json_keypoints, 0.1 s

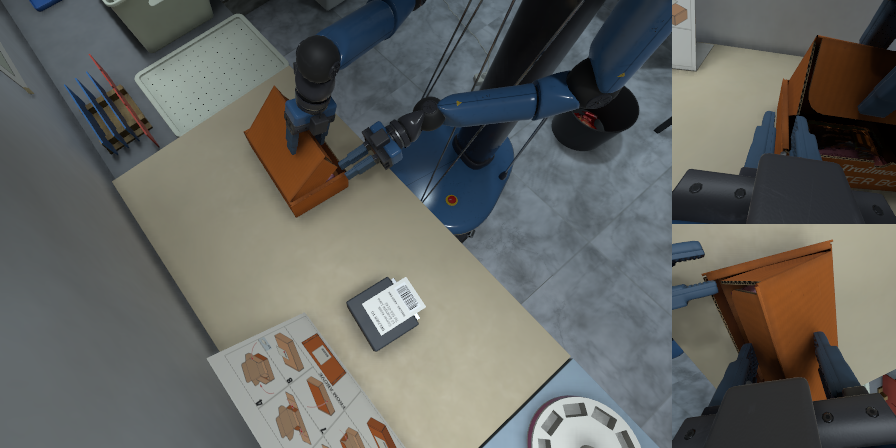R 580 4 915, 25 0 -97, 97 1 25, 62. L 522 91 870, 97 1 -24, 1 -100 0, 20. Base. Camera 703 442 1617, -12 -31 -94, -87 48 -5
{"right": {"points": [550.4, 4.4, 1030.9, 540.3, 3.8, 904.5, 619.8, 5.0, 924.8]}, "left": {"points": [405.4, 89.9, 898.6, 522.2, 71.0, 870.3, 521.7, 111.3, 870.1]}, "base": [0.0, 0.0, 0.000]}

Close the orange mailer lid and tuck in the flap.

{"right": {"points": [537.5, 3.6, 1020.6, 536.3, 3.6, 893.9, 613.5, 4.2, 919.2]}, "left": {"points": [396.5, 123.3, 920.0, 510.0, 104.8, 880.2, 509.5, 145.0, 880.3]}, "base": [0.1, 0.1, 0.000]}
